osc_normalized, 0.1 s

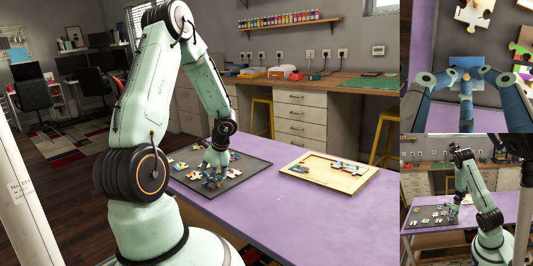R 141 -396 860, 38 -1 -93, -45 -87 -18, 8, tips 0 -12 147, 10 6 146, -10 6 146. Base. Camera -530 262 1379, 69 -64 -34, -71 -69 -13

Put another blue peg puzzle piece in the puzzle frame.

[-0.038, -0.052, 0.087, 0.012, 0.004, -0.069, 1.00, 0.000, 0.000, 0.000, 0.000, 0.000, 0.000, 0.000, 0.000, 0.000, 0.000, 0.000, 0.000]
